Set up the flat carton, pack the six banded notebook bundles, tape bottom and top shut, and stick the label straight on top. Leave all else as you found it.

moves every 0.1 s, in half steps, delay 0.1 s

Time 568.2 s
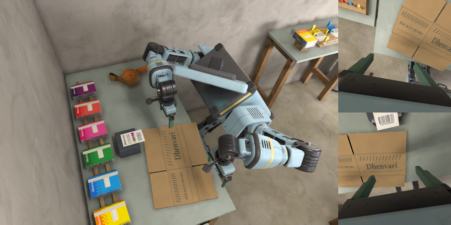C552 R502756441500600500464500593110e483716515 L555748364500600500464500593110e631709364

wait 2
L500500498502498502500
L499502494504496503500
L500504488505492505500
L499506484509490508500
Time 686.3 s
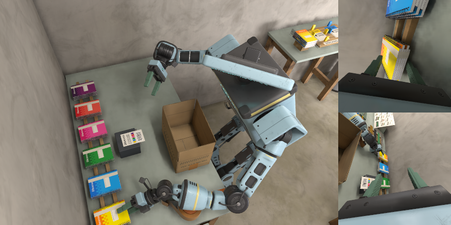C552 R482711446468529410462409484070e507750550 L452790334415541467538591515065e575770344

L491486494500498500500
L496476497
L500472500
L498472500500500500460
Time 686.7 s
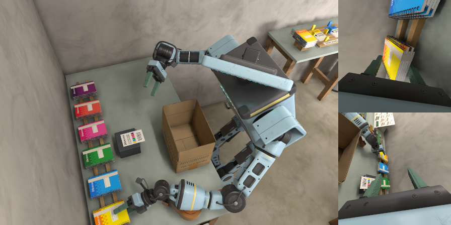C552 R481711446468529410462409484070e507750550 L450787333415541466538591515066e574768344

L498480498500500500460
L498492500500500500460
L500500500500500500460
L500500500500500500467
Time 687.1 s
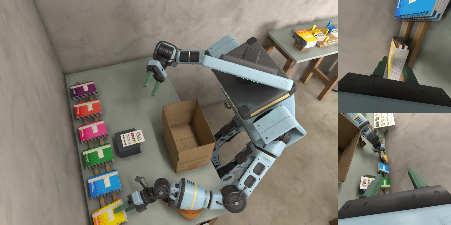C552 R481711446468529410462409484070e507750550 L450784333415541466538591515033e573767343

L502504500
hold
hold
R494514476498498502500 L502482500500500498500
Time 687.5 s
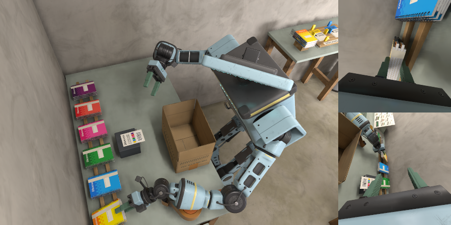C552 R481711446468529410462409484070e507750550 L450783333415540466537592515028e573767343

R490524457 L504458503
R492518466 L511422508500502500500
L522404523502504502500
L528404546505510505500
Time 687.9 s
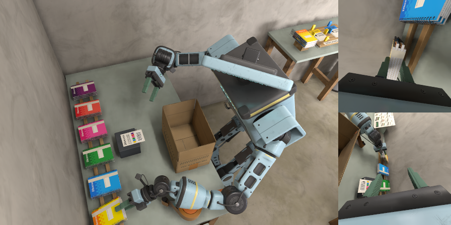C552 R479715440469528409463408484070e506752545 L452773334415542467539591515028e574763339

L527416570507516505500
L527426581507520505500
L526430585509522506500
R500500500 L526432587511524506500
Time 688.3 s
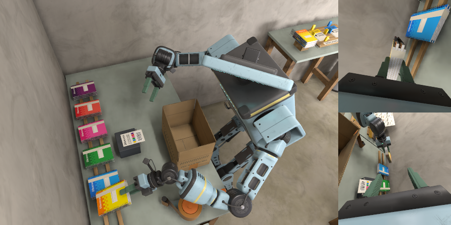C552 R480715440469528409463408484070e506752546 L458756349411541480539591515028e576760336

L527430591511524508500
L527430591509524508500
L527432589509524506500
L529436593511524506500
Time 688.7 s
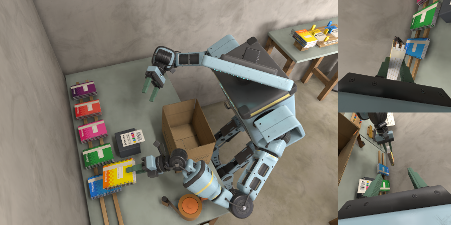C552 R480715440469528409463408484070e506752546 L464742368408539499538591515028e574756335

L530446596511522506500
L531452600511522506500
L533454600511524506500
L535456601511524506500
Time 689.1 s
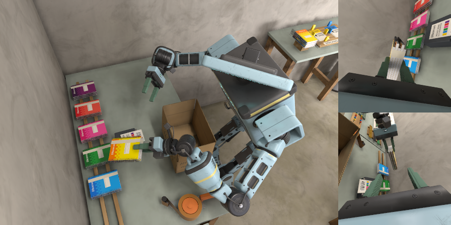C552 R480715440469528409463408484070e506752546 L470732386408536515538591515028e570755337

L535456601509524506500
L535456601509524504500
L533458594509522504500
L521474559507512503500
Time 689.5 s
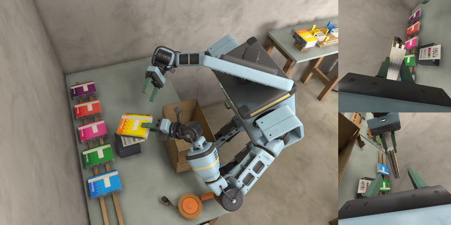C552 R480715440469528409463408484070e506752546 L479721410412531536538591515028e562754344

L506490520504504503500
L500498500
hold
hold
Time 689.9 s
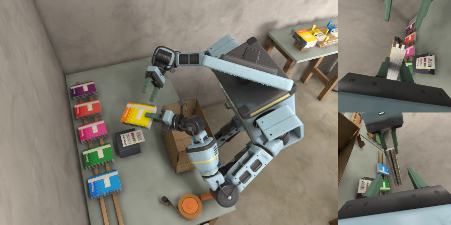C552 R480715440469528409463408484070e506752546 L481719415413529540538591516028e561754345

hold
R490510476
R481518451
R480520445500500498500
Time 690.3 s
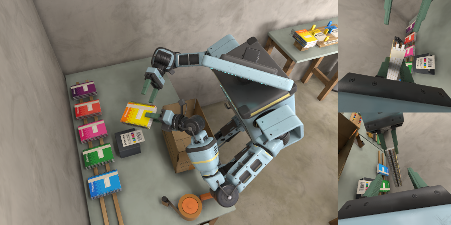C552 R478716435469528409463408484070e505753541 L481719415413529540538591516028e561754345

R483516454
R487512463
R488512465
R487512463
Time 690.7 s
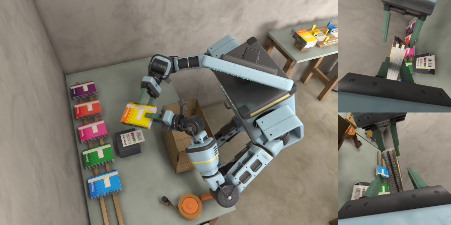C552 R475719427469528409462409484070e503754535 L481719415413529540538591516028e561754345

R488512465500502500460
R494506478500502500460
R499502494500500500460
R500500500500500500460
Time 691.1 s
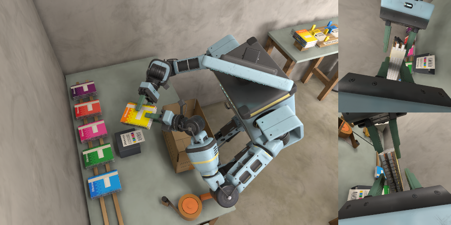C552 R473721421469529409462409484040e502755529 L481719415413529540538591516028e561754345

R500500502500500500460
hold
hold
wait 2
L500500500500500502538
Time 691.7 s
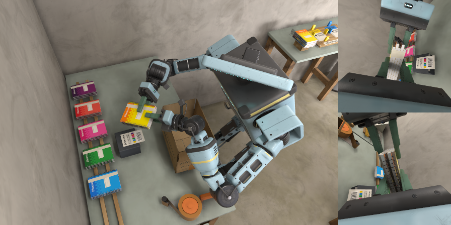C552 R473721421469528409462409485028e503755529 L481719415413529540538591516028e561754345

hold
hold
hold
hold
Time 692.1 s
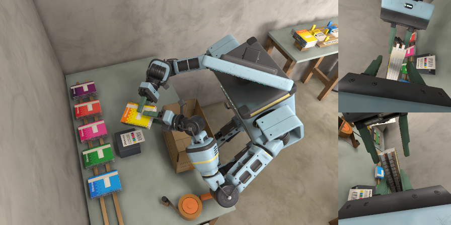C552 R472721421469529410462409484028e502755529 L481719415413529540537591516066e561754345

hold
L507498495
L545488480
R506498501502498500500 L579480458
R533498507520486504500 L575486427496498499500
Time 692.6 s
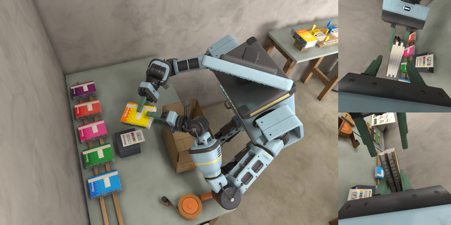C552 R473721421469529410462409483028e502755529 L489717411413529539537592516066e566753339

R558498513540474506500 L547500407492498500500
R570498520549470508500 L506526405490496500500
R571500522551470508500 L473548417490496500500
R571498522551468508500 L448564435490496500500
